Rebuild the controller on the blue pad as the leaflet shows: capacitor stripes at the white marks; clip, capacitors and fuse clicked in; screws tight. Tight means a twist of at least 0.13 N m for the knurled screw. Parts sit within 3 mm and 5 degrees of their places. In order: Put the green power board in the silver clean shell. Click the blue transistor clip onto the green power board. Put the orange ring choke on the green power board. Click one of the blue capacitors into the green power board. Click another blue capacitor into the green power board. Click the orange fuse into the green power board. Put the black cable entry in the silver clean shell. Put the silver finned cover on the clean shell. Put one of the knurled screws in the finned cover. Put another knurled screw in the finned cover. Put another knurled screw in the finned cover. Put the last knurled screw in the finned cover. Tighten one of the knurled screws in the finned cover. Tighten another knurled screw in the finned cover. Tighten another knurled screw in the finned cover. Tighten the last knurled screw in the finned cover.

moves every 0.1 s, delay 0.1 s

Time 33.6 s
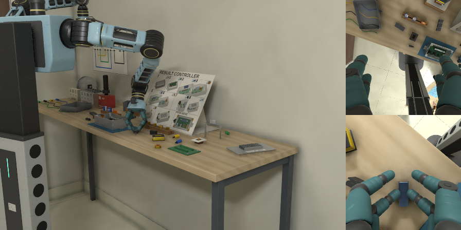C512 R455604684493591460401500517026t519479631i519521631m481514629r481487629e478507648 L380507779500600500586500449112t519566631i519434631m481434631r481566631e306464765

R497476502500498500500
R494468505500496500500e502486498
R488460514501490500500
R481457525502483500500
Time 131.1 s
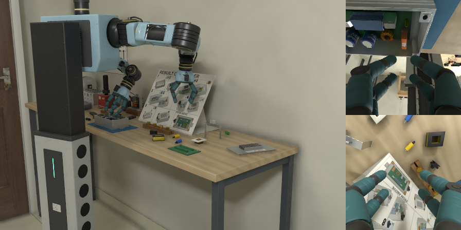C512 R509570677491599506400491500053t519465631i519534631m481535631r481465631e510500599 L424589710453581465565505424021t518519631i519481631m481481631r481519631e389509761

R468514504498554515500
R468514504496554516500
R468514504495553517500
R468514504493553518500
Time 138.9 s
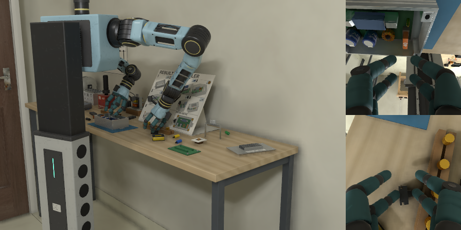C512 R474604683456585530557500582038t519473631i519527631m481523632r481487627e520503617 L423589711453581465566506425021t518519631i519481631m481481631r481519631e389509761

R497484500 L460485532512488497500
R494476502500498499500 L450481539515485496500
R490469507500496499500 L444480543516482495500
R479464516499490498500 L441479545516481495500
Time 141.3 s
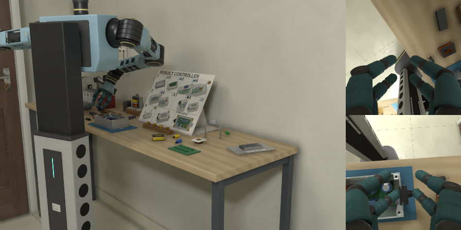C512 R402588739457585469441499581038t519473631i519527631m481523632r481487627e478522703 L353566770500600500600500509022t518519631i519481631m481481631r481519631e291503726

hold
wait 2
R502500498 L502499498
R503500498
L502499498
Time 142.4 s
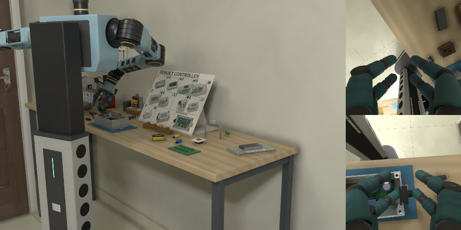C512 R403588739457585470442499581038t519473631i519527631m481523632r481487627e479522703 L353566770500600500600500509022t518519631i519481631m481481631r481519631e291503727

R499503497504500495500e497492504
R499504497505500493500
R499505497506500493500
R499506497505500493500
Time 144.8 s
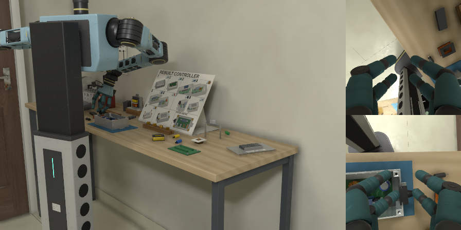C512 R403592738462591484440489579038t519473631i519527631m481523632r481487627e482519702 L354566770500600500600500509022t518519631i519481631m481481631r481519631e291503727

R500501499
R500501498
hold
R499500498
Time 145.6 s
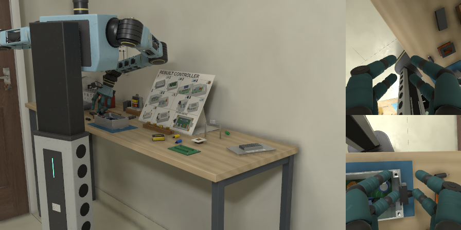C512 R403593738463592485440489579038t519473631i519527631m481523632r481487627e482519702 L354566770500600500600500509022t518519631i519481631m481481631r481519631e291503727

R502502499496500505500
R503502500494500507500
R503502501493500509500
R503505501494500507500
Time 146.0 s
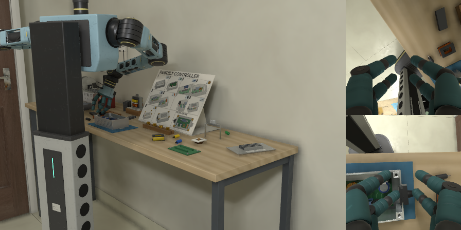C512 R403594738459589481440489579038t519473631i519527631m481523632r481487627e482521702 L353566770500600500600500509022t518519631i519481631m481481631r481519631e291503727

R502507500
R501508499
R500507499
hold
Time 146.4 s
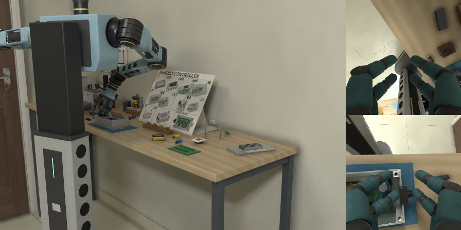C512 R403595739454585477441490580038t519473631i519527631m481523632r481487627e481525700 L354566770500600500600500509022t518519631i519481631m481481631r481519631e291503727

hold
hold
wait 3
R500499498
hold
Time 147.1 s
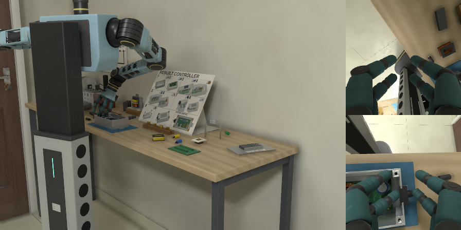C512 R403597739454585477441490580038t519473631i519527631m481523632r481487627e480525700 L354566770500600500600500509022t518519631i519481631m481481631r481519631e291503727

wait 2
Rm500510500r500491499
Rm500513500r500493498
Rm500513499
Rm500506500r500491501
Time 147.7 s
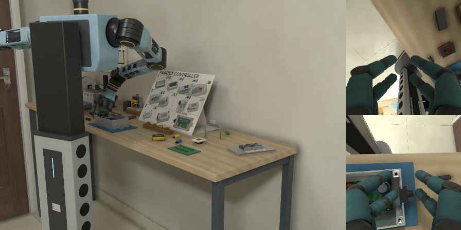C512 R403597739454585477441490580038t519473631i519527631m481531632r481482626e480525700 L354566770500600500600500509022t518519631i519481631m481481631r481519631e291503727

Rm500498500r500495504
Rm500495500r500500503
Rr500504503
Rr500507502
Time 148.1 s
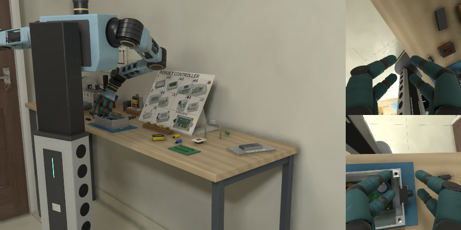C512 R403597739454585477441490580038t519473631i519527631m481532631r481478628e481525700 L354566770500600500600500509022t518519631i519481631m481481631r481519631e291503727

Rr500500503
Rr500497502
hold
Rr500497500
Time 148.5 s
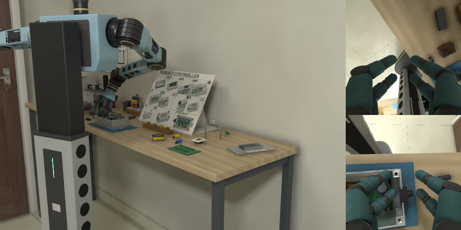C512 R403597739454585477441490580038t519473631i519527631m481531631r481480631e480525700 L354566770500600500600500509022t518519631i519481631m481481631r481519631e291503727

hold
Rr500497500
R500498499r500496500
R500496499
R500490498r500496501
R501481498r500497501
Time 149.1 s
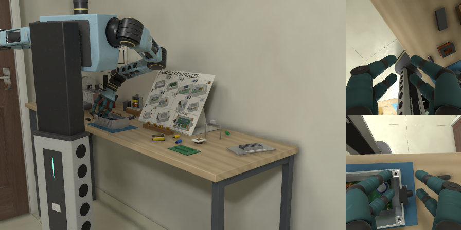C512 R403596739454585477441490580038t519473631i519527631m481531631r481477631e480525700 L354566770500600500600500509022t518519631i519481631m481481631r481519631e291503727

R501477498r500499501e507487503
R501477499r500502500
R500482499
hold
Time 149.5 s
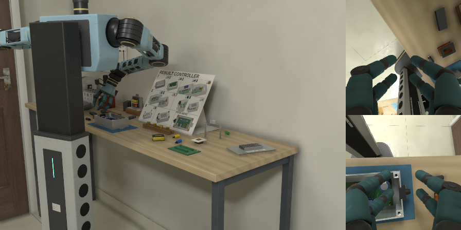C512 R403589739454586477441490580038t519473631i519527631m481531631r481475632e483522701 L354566770500600500600500509022t518519631i519481631m481481631r481519631e291503727

hold
Rr500501500
hold
hold
R508496493498504499500t500488500i500512500m500508500r500484500
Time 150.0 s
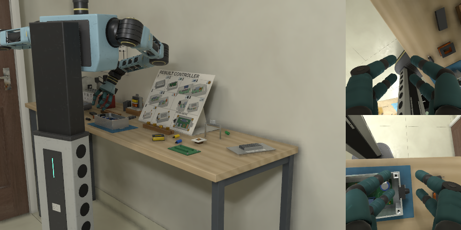C512 R403587739454585477441490580038t519473631i519527631m481531631r481477631e483520701 L354566770500600500600500509022t518519631i519481631m481481631r481519631e291503727

R517492487496508497500t500486500i500514500m500511500r500482500
R532486477493516494500
R545481468490522491500e548477479
R556477460488528489500
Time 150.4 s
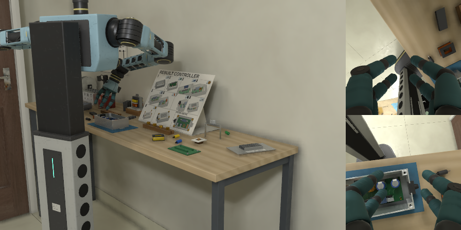C512 R410585734455586478450496587063t519460631i519539631m481540631r481461632e489519699 L353566770500600500600500509022t518519631i519481631m481481631r481519631e291503727

R562474455487531487500
R564473454487532487500
R564473453486533487500
R565476453486533488500e544472440
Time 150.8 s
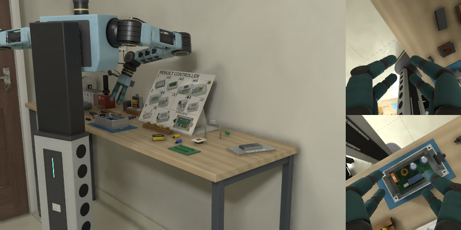C512 R430576721459590482484513598065t519459631i519541631m481541631r481459631e508509687 L354566770500600500600500509022t518519631i519481631m481481631r481519631e291503726

R565479452487534488500e538474433
R566486452487535488500e531477428
R567492451488535487500
R568496450488536488500
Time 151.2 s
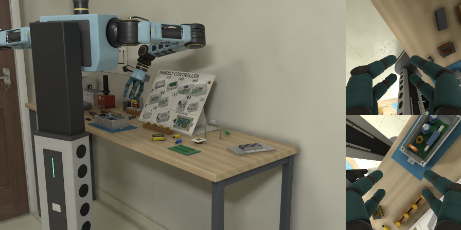C512 R449570707464592484520524595065t519459631i519541631m481541631r481459631e522500664 L354566770500600500600500509022t518519631i519481631m481481631r481519631e291503726

R568498450489536488500
R568499451489537488500
R568500451490537488500
R568500451490537488500
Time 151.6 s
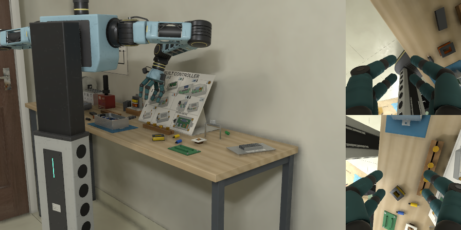C512 R474569689470595488564529571065t519459631i519541631m481541631r481459631e525498634 L354566770500600500600500509022t518519631i519481631m481481631r481519631e291503726

R568501450491538489500
R568501450492538489500
R568501450492538489500e462503441
R568500450493538490500e462505451
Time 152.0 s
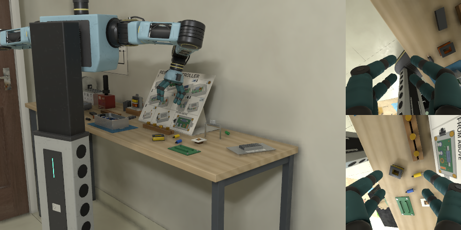C512 R497569674477597491591525534065t519459631i519541631m481541631r481459631e516498607 L354566770500600500600500509022t518519631i519481631m481481631r481519631e291503727

R568500450493538490500e465506460
R568501450494539490500
R568503450495539491500
R567508451496539491500
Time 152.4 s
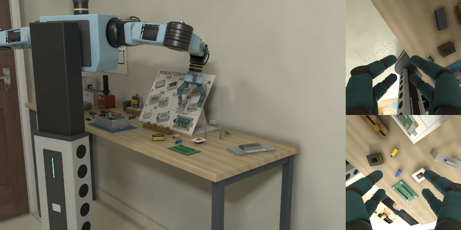C512 R520570658483598493598516490065t519459631i519541631m481541631r481459631e504500592 L354566770500600500600500509022t518519631i519481631m481481631r481519631e291503727

R567514451496538491500e489501491
R566521452497537491500e495503496
R565526453498537492500e502505502
R564529453499537492500e508505507
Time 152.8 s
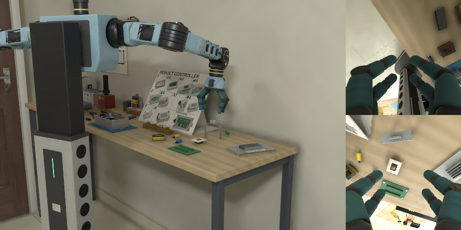C512 R542575642489599496585508448065t519459631i519541631m481541631r481459631e499500589 L354566770500600500600500509022t518519631i519481631m481481631r481519631e291503727

R563530453499537492500e511504510
R562530454499536492500e516504515
R559530457500534493500e520504520
R549528464500528494500
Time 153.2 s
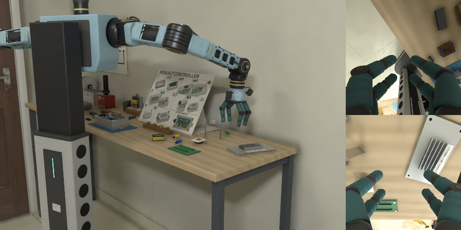C512 R560584629494600499561503421065t519459631i519541631m481541631r481459631e503501592 L354566770500600501600500509022t518519631i519481631m481481631r481519631e291503727

R537526472500521495500
R523520482499513496500
R512514490e509497512
Re506496507
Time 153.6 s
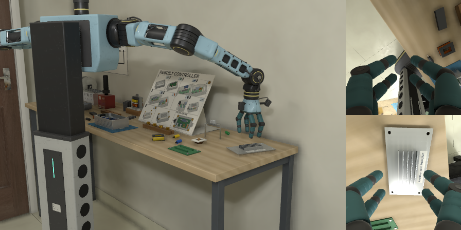C512 R574593620497600501537502407065t519459631i519541631m481541631r481459631e510502599 L354566770500600500600500509022t518519631i519481631m481481631r481519631e291503727

R501503498500501498500
hold
hold
hold
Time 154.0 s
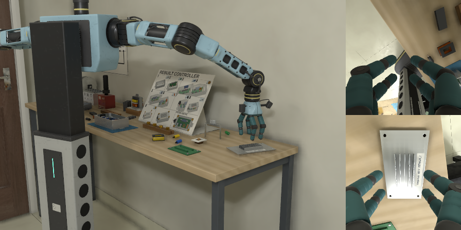C512 R575595619499600500535501406065t519459631i519541631m481541631r481459631e511501601 L354566770500600500600500509022t518519631i519481631m481481631r481519631e291503727

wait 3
R498500501
hold
hold
R499499500
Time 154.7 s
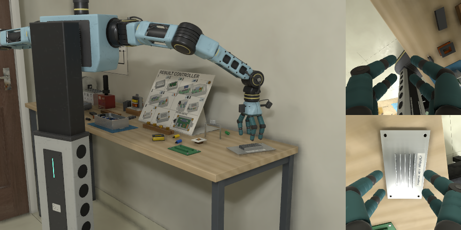C512 R575595619500600500535500406065t519459631i519541631m481541631r481459631e511501601 L354566770500600500600500509022t518519631i519481631m481481631r481519631e291503727

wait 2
R500501499t500505500i500495500m500495500r500504500
R501504499
R502509498i500496500r500504500
R502514498t500507500i500489499m500490499r500511499e510496514
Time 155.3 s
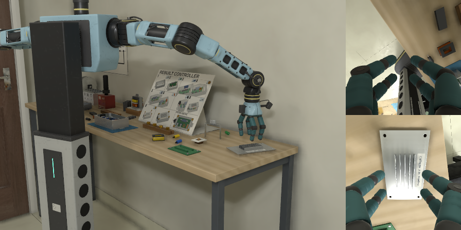C512 R575596619500600500535501406059t519463631i519538631m481538631r481461631e512501601 L354566770500600500600500509022t518519631i519481631m481481631r481519631e291503727

R501517498t500501500i500499500m500499500r500501500e512496517
R500518499t500499500
R500517500r500497500
R500514499
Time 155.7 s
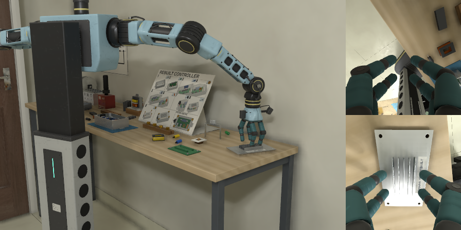C512 R576602618499600500535501406053t519465631i519534631m481535631r481465631e515501607 L354566770500600500600500509022t518519631i519481631m481481631r481519631e291503727

R500510499
R499507499
hold
hold
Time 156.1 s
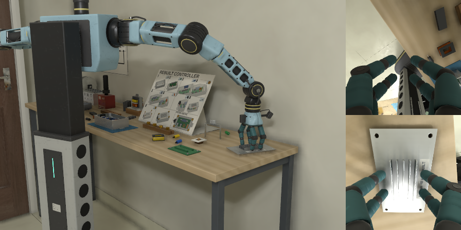C512 R576605618499600500535501406055t519464631i519535631m481536631r481464631e517501611 L354566770500600500600500509022t518519631i519481631m481481631r481519631e291503727

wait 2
Rt500505500i500495500m500495500r500505500
hold
Rt500505500i500495500m500495500r500505500
Rt500505500i500495500m500495500r500505500
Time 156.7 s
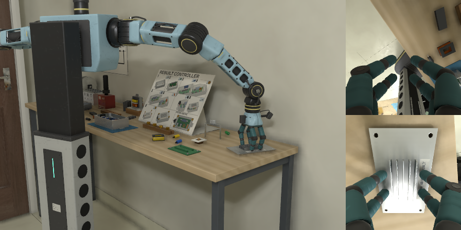C512 R576606618500600500535500406052t519466631i519534631m481534631r481466631e518501611 L354566770500600500600500509022t518519631i519481631m481481631r481519631e291503727

Rt500505500i500495500m500495500r500505500
Rt500505500i500495500m500495500r500505500
Rt499500500i500495500m500494500r500505500
Rt500501500i500499500m500498500r500502500
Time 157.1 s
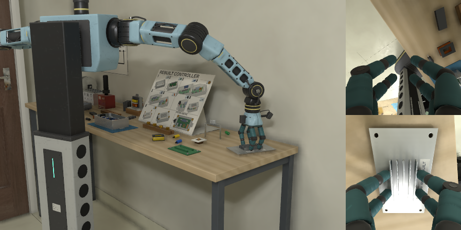C512 R576606618500600500535500406040t519472631i519528631m481528632r481472631e518501611 L354566770500600500600500509022t518519631i519481631m481481631r481519631e291503727

Rt500513496i500481494m500480494r500520494
Rt500526490i500464484m500464483r500537483
Rt500533485i500454473m500453472r500547472
Rt500531486r500546473
R499498500
R499496500
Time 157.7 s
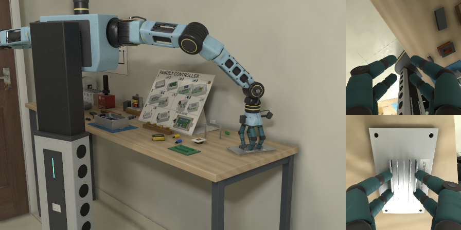C512 R576606618500600500535500406035t519475630i519526631m481526631r481474631e518501611 L354566770500600500600500509022t518519631i519481631m481481631r481519631e291503727

R499492500
R499486499
R497477501500498500500e491493481
R494465505500495500500
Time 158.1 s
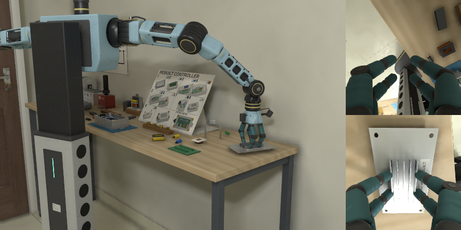C512 R576604618500600500535500406035t519475630i519526631m481526631r481474631e517501609 L354566770500600500600500509022t518519631i519481631m481481631r481519631e291503727

R489454512500487500500
R483445521500478500500
R476440529500469500500
R471437535500463500500
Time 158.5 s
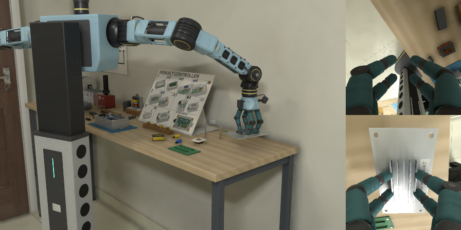C512 R572588623500600500550501414035t519475630i519526631m481526631r481474631e510497600 L354566770500600500600500509022t518519631i519481631m481481631r481519631e291503727

R468436539500459500500
R467436541500457500500
R466437541500456501500
R465438541500456501500e494498495
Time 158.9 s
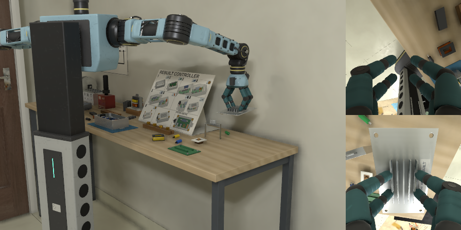C512 R562567636501600500584499445035t519475630i519526631m481526631r481474631e503494592 L354566770500600500600500509022t518519631i519481631m481481631r481519631e291503727

R465439541500456501500e499501499
R464439542500456501500e505501505
R461445542500455501500e509502508
R456456543500452502500
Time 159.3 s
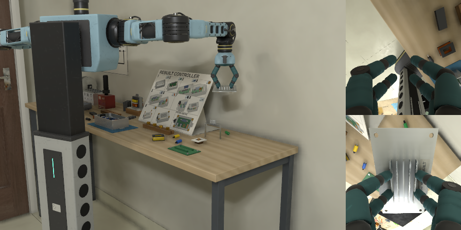C512 R551547650501600500600499492035t519475630i519526631m481526631r481474631e501493590 L354566770500600500600500509022t518519631i519481631m481481631r481519631e291503727

R450470544500448502500
R445483544500445502500
R440492545500443501500
R437497545500441501500
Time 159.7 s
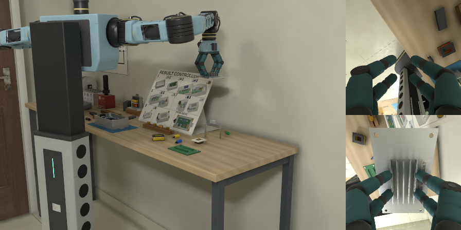C512 R538538663501600500591499542035t519475630i519526631m481526631r481474631e505493594 L354566770500600500600500509022t518519631i519481631m481481631r481519631e291503727

R436499545500440501500
R436500545500440502500
R436500545500441502500
R435500545500441502500
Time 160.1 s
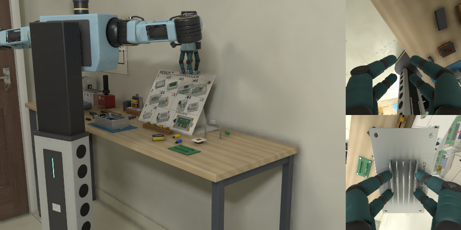C512 R515537680501600500537500593035t519475630i519526631m481526631r481474631e513493603 L354566770500600500600500509022t518519631i519481631m481481631r481519631e291503727

R435500545500440502500
R435500545500440502500e525499572 Le500501500
R435500545500440501500
R436500544501441501500
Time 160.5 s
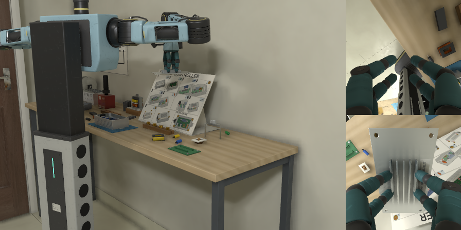C512 R494537696501600500471500596035t519475630i519526631m481526631r481474631e523494623 L354566770500600500600500509022t518519631i519481631m481481631r481519631e291503727

R437505541500442501500
R438513537500444501500
R440527532500447501500
R442540526501450501500e484516564
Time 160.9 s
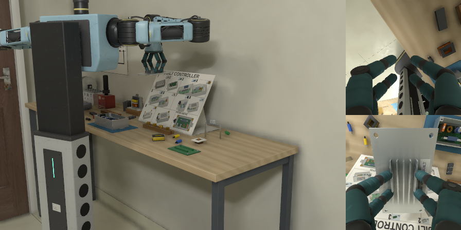C512 R477539708501600500423501564035t519475630i519526631m481526631r481474631e525494650 L354566770500600500600500509022t518519631i519481631m481481631r481519631e291503727

R444551522501452501500e480521558
R445556518501453501500t500529488i500454473
R446559517500454501500
R446559517500455501500
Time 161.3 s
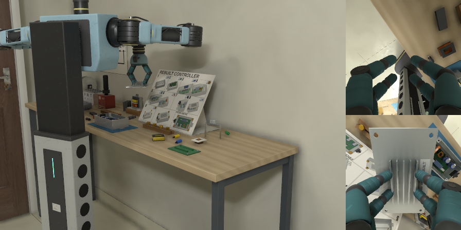C512 R457556718501600500400501507035t519475630i519526631m481526631r481474631e519500671 L354566770500600500600500509022t518519631i519481631m481481631r481519631e291503727

R446560517501455501500
R447560516501455501500
R452556514501459501500
R460550511501466501500
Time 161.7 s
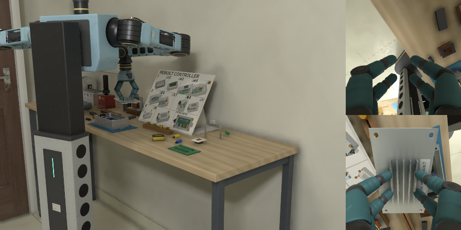C512 R441574724500600499407500463035t519475630i519526631m481526631r481474631e507510687 L354566770500600500600500509022t518519631i519481631m481481631r481519631e291503726

R472540507501475501500
R484528503
R493516500501493500500
R498508499501497500500
